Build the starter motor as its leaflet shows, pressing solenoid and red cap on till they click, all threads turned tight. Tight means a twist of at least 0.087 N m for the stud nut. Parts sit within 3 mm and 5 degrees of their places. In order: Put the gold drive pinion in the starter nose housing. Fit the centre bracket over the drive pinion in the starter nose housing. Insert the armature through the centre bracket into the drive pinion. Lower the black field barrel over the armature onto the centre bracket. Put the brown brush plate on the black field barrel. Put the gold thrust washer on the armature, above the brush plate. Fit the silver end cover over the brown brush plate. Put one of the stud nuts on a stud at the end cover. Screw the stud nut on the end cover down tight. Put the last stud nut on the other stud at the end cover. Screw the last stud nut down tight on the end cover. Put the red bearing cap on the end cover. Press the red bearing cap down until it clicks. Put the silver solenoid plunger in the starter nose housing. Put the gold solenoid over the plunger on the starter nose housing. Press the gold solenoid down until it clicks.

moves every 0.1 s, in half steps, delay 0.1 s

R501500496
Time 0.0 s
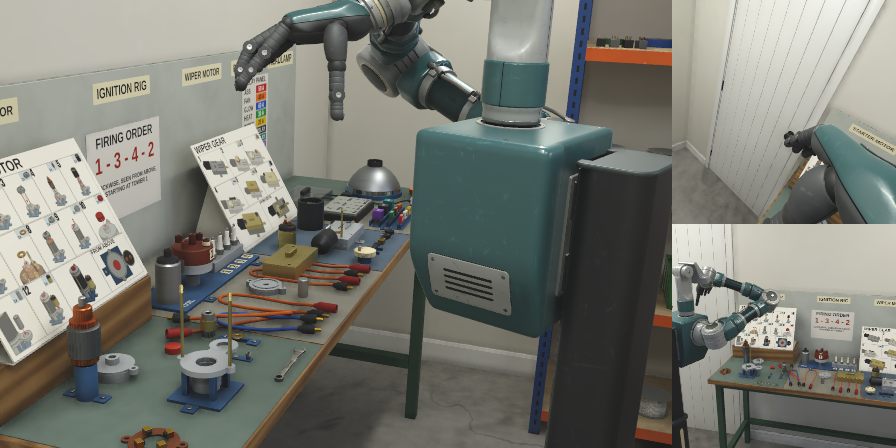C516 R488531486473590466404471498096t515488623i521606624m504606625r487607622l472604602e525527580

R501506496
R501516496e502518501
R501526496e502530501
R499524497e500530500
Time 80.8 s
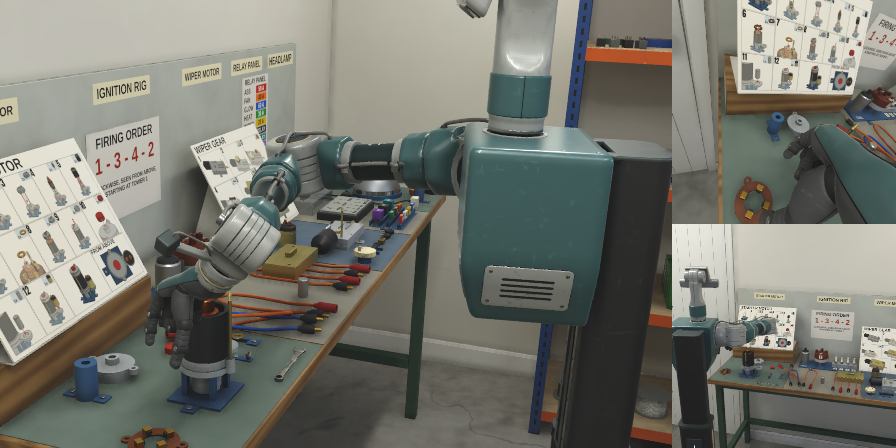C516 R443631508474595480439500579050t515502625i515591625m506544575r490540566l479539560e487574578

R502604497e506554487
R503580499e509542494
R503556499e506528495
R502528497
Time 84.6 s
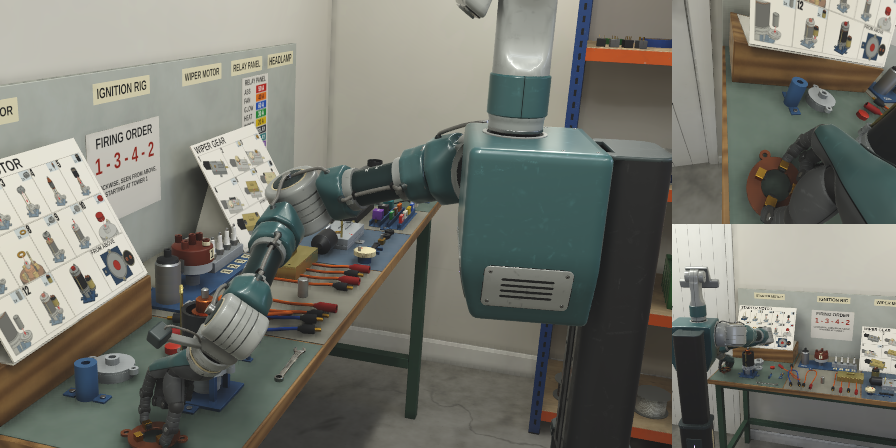C516 R439654508475595480438500578037t516511624i515581625m507544566r491540558l479540553e488585575

R503408499e494456515
R502404497t499516498m500501498r499501499l500501499e494454513
R502406497e493452510
R501406498e494452508
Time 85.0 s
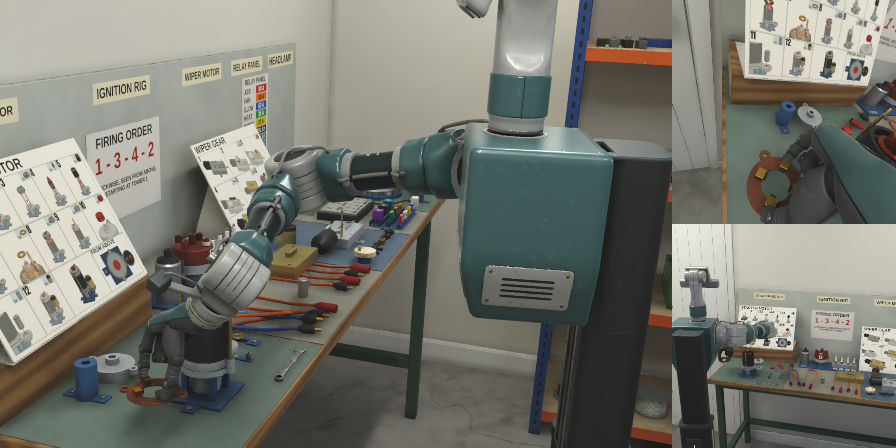C516 R440634509475595480438500578037t515511624i515581625m507545563r490541557l478541552e487575578

R504408508500502500500t500515499i502484498r500501499e500452514
R511410522500504500500
R519424547500506500500
R528444575500510500500
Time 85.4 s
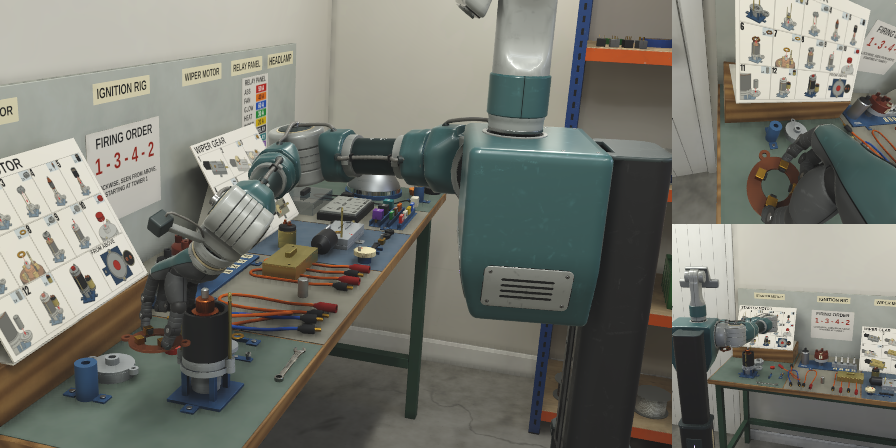C516 R441616514474595481440500580037t515511624i515581626m507545563r490542556l478541551e489566584

R535464594500512500500e553478575
R537476601500514500500e564482583
R538482599500514500500e570488578
R536484595500514500500e573490570
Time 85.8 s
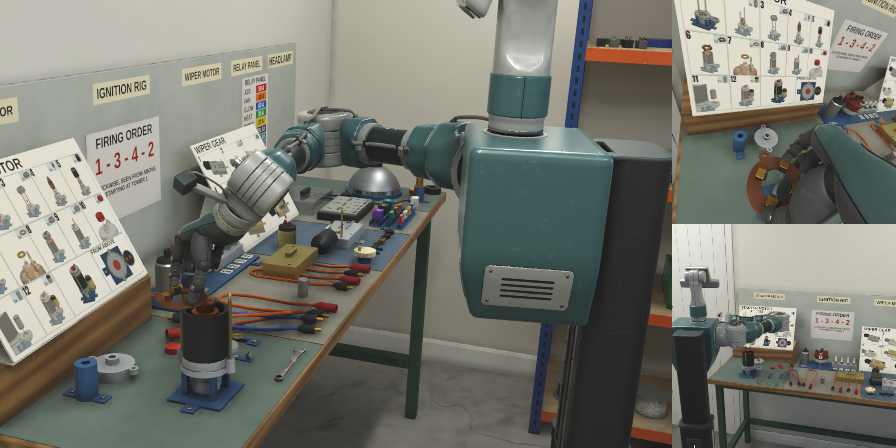C516 R448610536472594483448500585037t515511625i515581626m507545563r490542556l478541551e502562601

R530494576500510500500
R520510548503506499500
R510518521
R502510504500502500500
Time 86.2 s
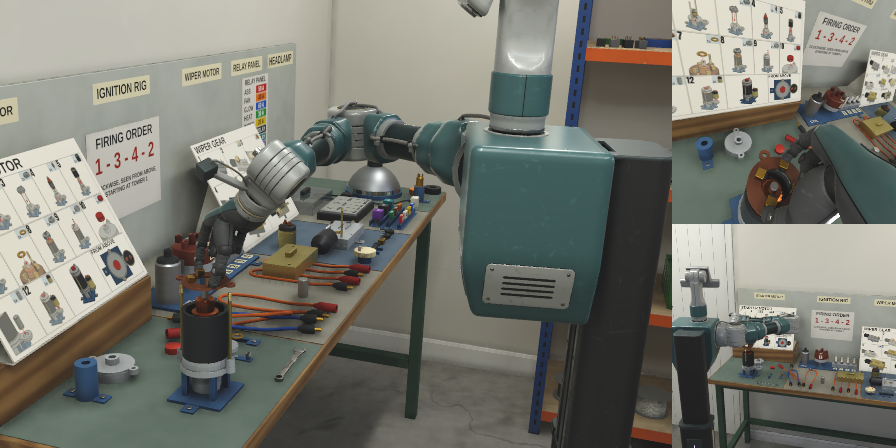C516 R452611548471595485452500588037t515511625i515581626m507545563r490542556l478541551e511563609

R501502498500502500500
hold
hold
R503502499
R501506498
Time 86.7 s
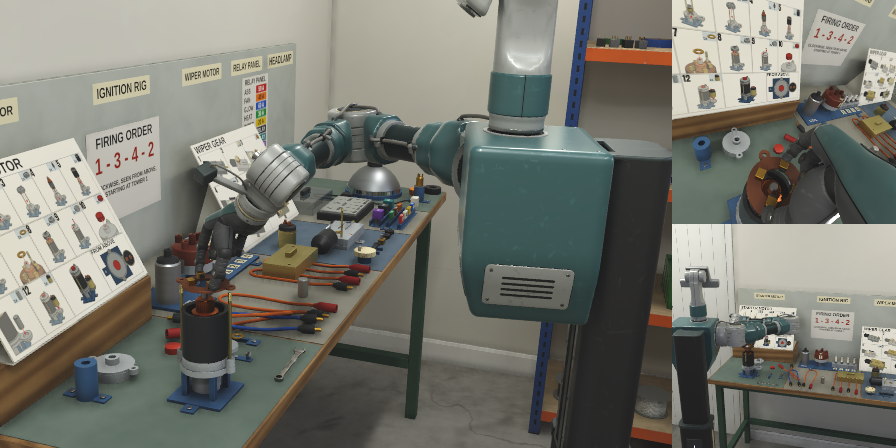C516 R452612548471595485453500588037t515511625i515581626m507545563r490542556l478541551e511563609

R502510497
R502510497
R502510497
R501510498
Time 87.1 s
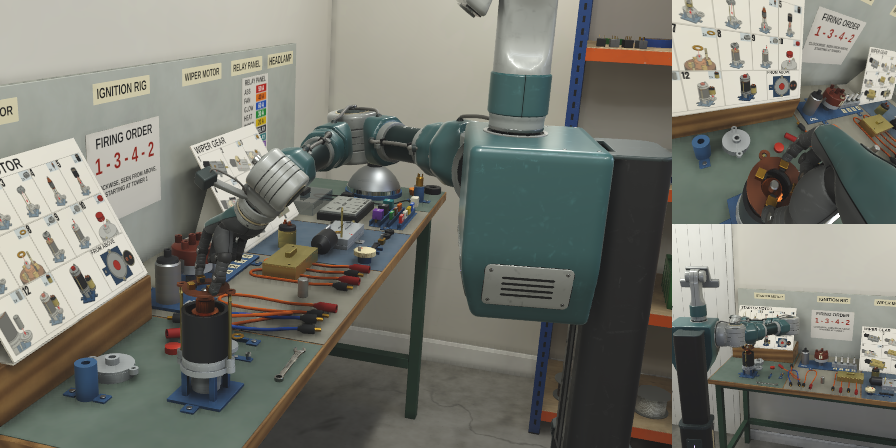C516 R452614548471595485453500588037t515511625i515581626m507545563r490542556l478541551e511564609

R501512498
R502512497
R502510497
R502510497
